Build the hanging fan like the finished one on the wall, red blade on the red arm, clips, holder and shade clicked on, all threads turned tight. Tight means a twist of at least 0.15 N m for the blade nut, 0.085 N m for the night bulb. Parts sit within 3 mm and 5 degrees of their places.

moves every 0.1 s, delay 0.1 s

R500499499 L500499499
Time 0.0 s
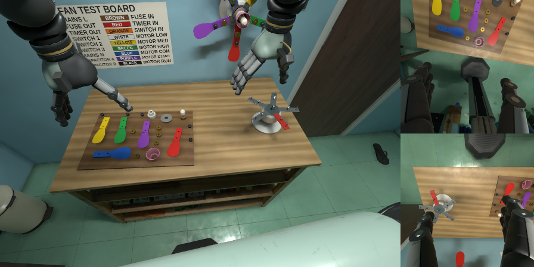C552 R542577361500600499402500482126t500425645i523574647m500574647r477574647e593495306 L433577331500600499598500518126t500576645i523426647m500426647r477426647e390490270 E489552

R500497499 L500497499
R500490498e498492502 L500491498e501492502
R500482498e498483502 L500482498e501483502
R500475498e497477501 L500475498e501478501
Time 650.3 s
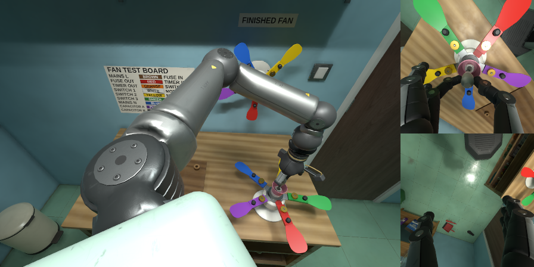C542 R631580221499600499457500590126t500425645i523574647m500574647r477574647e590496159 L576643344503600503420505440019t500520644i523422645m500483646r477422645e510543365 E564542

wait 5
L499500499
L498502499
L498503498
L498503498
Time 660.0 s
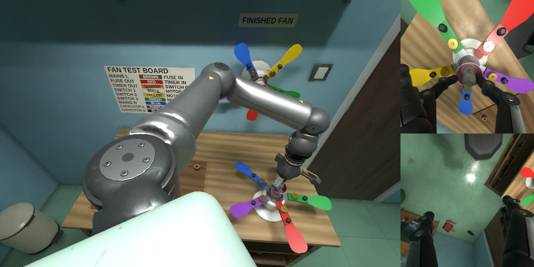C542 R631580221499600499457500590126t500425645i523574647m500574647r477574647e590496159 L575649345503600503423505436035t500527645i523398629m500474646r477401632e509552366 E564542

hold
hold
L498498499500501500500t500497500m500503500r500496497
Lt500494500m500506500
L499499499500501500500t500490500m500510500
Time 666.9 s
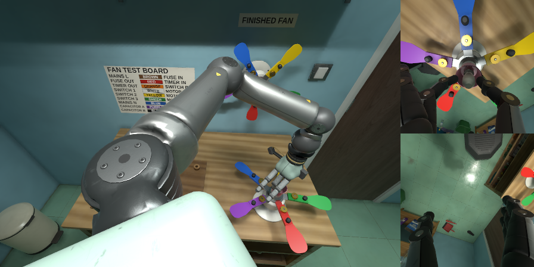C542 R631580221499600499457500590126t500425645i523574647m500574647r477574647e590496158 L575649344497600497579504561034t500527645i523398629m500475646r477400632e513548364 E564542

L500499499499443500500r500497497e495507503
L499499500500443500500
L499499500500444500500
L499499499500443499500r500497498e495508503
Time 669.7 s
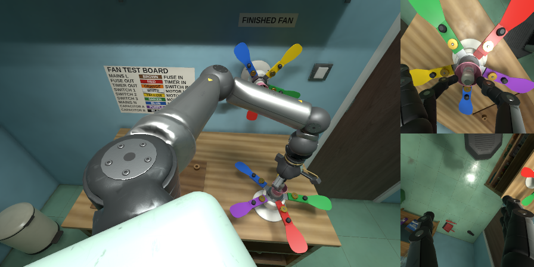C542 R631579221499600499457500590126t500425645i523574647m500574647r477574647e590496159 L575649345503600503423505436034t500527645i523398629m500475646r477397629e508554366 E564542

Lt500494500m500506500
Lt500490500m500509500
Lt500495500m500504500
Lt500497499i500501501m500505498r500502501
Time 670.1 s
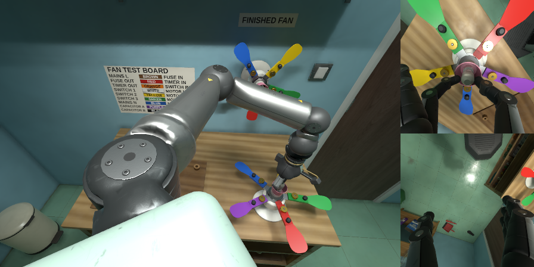C542 R631579221499600499457500590126t500425645i523574647m500574647r477574647e590496159 L575649344503600503422504437022t500521645i523398629m500481646r477397629e508554366 E564542

L499499499t500494498i500504504m500510497r500506505
Li500506505r500506505
Lt500496498i500507506m500506498r500506505
Lt500495498i500508506m500507498r500506505
Li500505504r500507505
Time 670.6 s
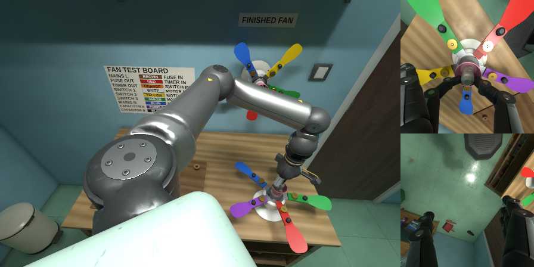C542 R631579221499600499457500590126t500425645i523574647m500574647r477574647e590496159 L575649344503600503422504437019t500520644i523404635m500483646r477403634e508554366 E564542

L499499499500504500500t500494499i500504503m500508498r500507504e502496499
L499499499500524500500i500504503r500507504e502495500
L499499498500545500500i500503502m500509497r500507504
L499500499500555500500t500493498m500510497r500507504
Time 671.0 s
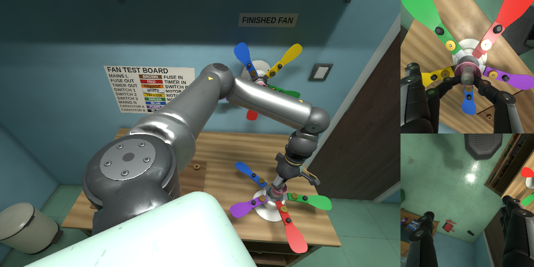C542 R631579221499600499457500590126t500425645i523574647m500574647r477574647e590495159 L575648344504600502414504450019t500519644i523409639m500483646r477411639e508552366 E564542

L499500499500556500500t500492497m500512495r500507504e502491499
L499500499501557500500t500491497m500514495r500507503
L499500499501556500500m500515494r500505503
L498499499501558500500
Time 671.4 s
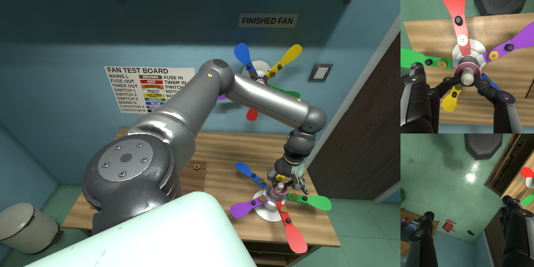C542 R631580221499600499457500590126t500425645i523574647m500574647r477574647e590496158 L575649344505600499404505529018t500519644i523413642m500483646r477419643e507550367 E564542

L498499499500556500500r500502501
L498500499500556501500e508490497
L498500499501558500500
L498499499501558500500
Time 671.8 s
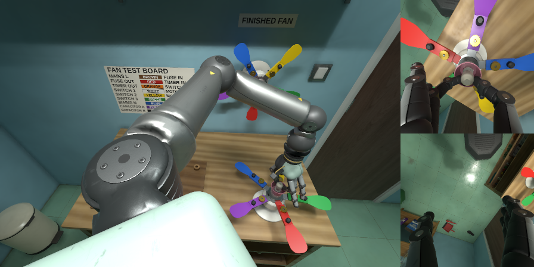C542 R631580221499600499457500590126t500425645i523574647m500574647r477574647e590496158 L575649344502600495459505591018t500519644i523413642m500483646r477423645e509547366 E564542

L498499499501557500500e513490493
L499499499501557500500
L499499500501556500500
L499499500501556500500
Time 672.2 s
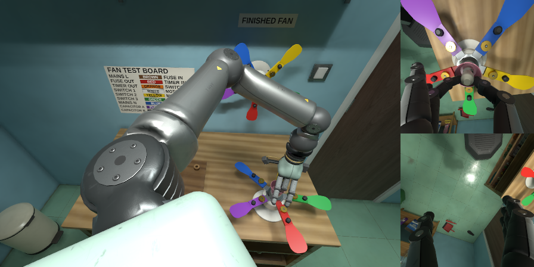C542 R631580221499600499457500590126t500425645i523574647m500574647r477574647e590496159 L575649344499600496543504590018t500519644i523413642m500483646r477423645e512542364 E564542

L499499500500558500500
L499499499500557501500
L499500499501556501500e508495495
L499499499501557500500e504502498
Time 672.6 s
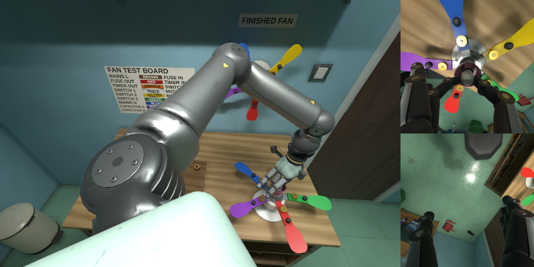C542 R631580221499600499457500590126t500425645i523574647m500574647r477574647e590496159 L575649344496600498596505528018t500519644i523413642m500483646r477423645e516539362 E564542

L499499499501556500500
L499500500500556500500e501502500
L499499500500558500500
L499500499501556500500e502501499
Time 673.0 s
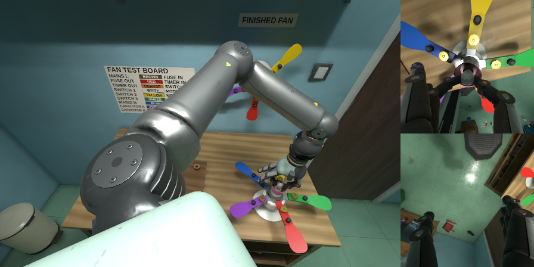C542 R631579221499600499457500590126t500425645i523574647m500574647r477574647e590496159 L575649344497600502584504446018t500519644i523413642m500483646r477423645e516538361 E564542

L499500499501556500500e499503501
L499499499501557501500
L499499499501553500500
L499499499500534500500
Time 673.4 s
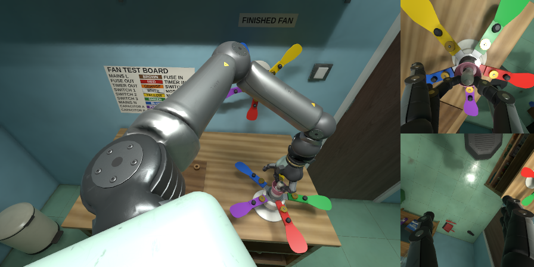C542 R631579221499600499457500590126t500425645i523574647m500574647r477574647e590496159 L575649344499600504515504401018t500519644i523413642m500483646r477423645e516538362 E564542

L499499499
hold
L499499499500500500500
hold
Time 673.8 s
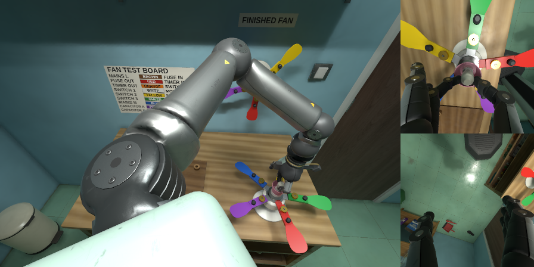C542 R631579221499600499457500590126t500425645i523574647m500574647r477574647e590496159 L575649344500600504485504401018t500519644i523413642m500483646r477423645e515536361 E564542

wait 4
L499499499500499500500t500495499i500499499m500507498
Lt500499500i500499500m500501500
Lt500501500m500499500
Li500499499
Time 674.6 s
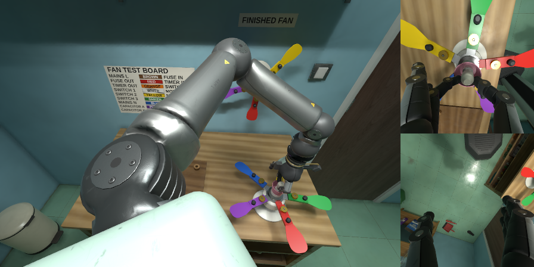C542 R631579221499600499457500590126t500425645i523574647m500574647r477574647e590496159 L575649344500600504486504401019t500519645i523414642m500482646r477423645e515536362 E564542

Lt500501500m500499500
L499500500500496500500t500502500
L499500500500477499500t500506500i500498499m500495500r500498499
L499499499500457499500t500508500i500492495m500494500r500488494
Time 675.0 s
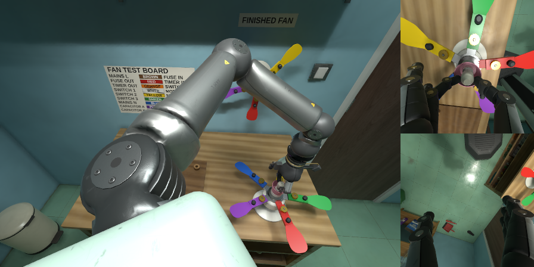C542 R631579221499600499457500590126t500425645i523574647m500574647r477574647e590496159 L575649344500600504493504400022t500521645i523414642m500481646r477423645e516536362 E564542

L499499499499447500500t500506500i500488491r500486492
L499499500499444500500t500503500i500491494r500486492
L499499500500444500500r500487491e501509501
L499499499500444500500i500496497r500490493
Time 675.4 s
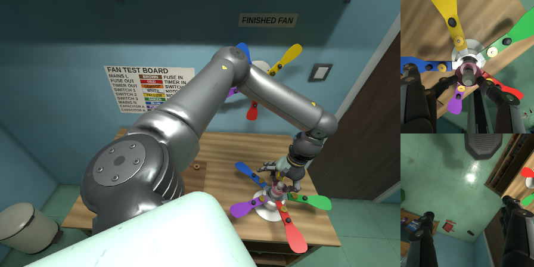C542 R631579221499600499457500590126t500425645i523574647m500574647r477574647e590496159 L575649344497600503566504425034t500527645i523405635m500475646r477409638e515541362 E564542

L499499499500444500500i500494494r500491493
L499499500500444499500e498509502
L499499500500445499500r500496497
L499499499499444500500i500497498
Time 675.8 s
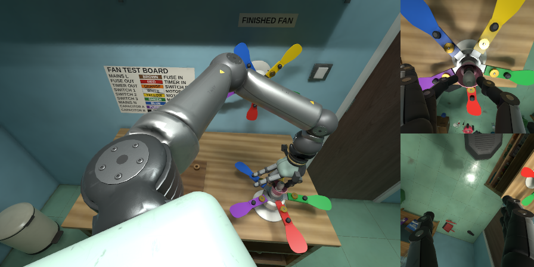C542 R631580221499600499457500590126t500425645i523574647m500574647r477574647e590496159 L575649344496600500600504499034t500527645i523401633m500475646r477399630e514545363 E564542

L499499499499443500500i500498498e499505500
L499499500500444500500i500496496e498499502
L499498500500445499500i500497497
L499499499499444499500
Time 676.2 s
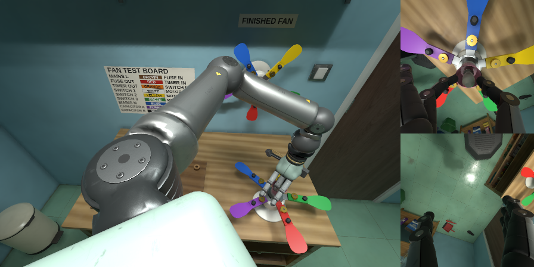C542 R631580221499600499457500590126t500425645i523574647m500574647r477574647e590496158 L575649344497600497567504574034t500527645i523400631m500475646r477397629e512547364 E564542

L499499499499443500500e495508503
L499499500500444500500
L500498500500444500500e498500502
L499498500499443500500e498497501
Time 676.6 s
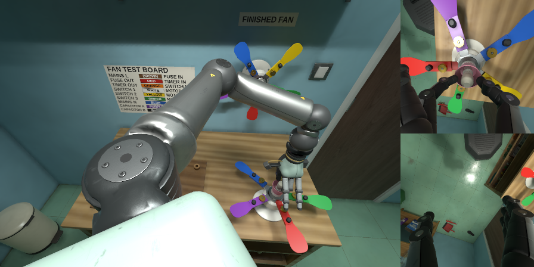C542 R631579221499600499457500590126t500425645i523574647m500574647r477574647e590495159 L575648344501600496489504599034t500527645i523398629m500475646r477397629e509550366 E564542

L499498499499444499500
L499499499500448499500
L499500499500467500500
L499499500
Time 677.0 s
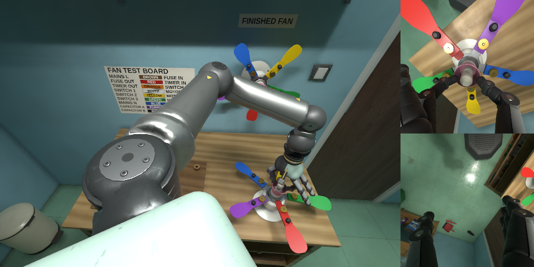C542 R631580221499600499457500590126t500425645i523574647m500574647r477574647e590496159 L575649344504600498422505563034t500527645i523398629m500475646r477397629e507552367 E564542

hold
L499499499500500500500
hold
hold
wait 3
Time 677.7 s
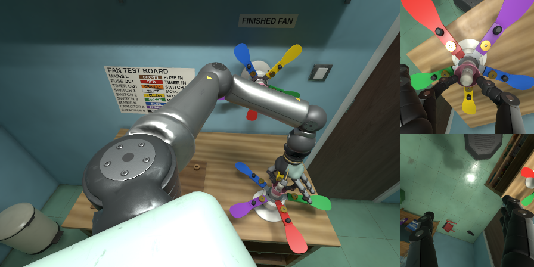C542 R631580221499600499457500590126t500425645i523574647m500574647r477574647e590496159 L575649344504600497420505560034t500527645i523398629m500475646r477397629e507552367 E564542

L499499500500501500500t500496500m500503500
L500499501t500493500m500506500
L500499501500501500500t500490500m500510500
Lt500497500m500502500
Lt500495498i500502502m500508497r500501501
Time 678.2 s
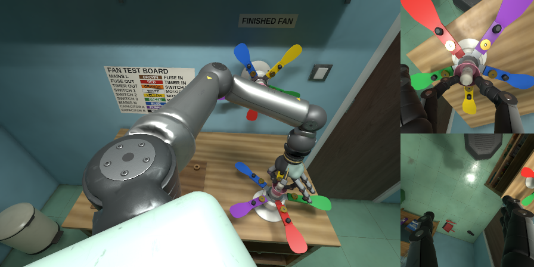C542 R631580221499600499457500590126t500425645i523574647m500574647r477574647e590496159 L576649344504600497421505561025t500522645i523398629m500480646r477397629e507552367 E564542

Lt500490496i500505504m500517493r500504503
Lt500483492i500506505m500527487r500507506
Lt500483493i500506505m500526488r500507506
Lt500482492i500506505m500527487r500506505
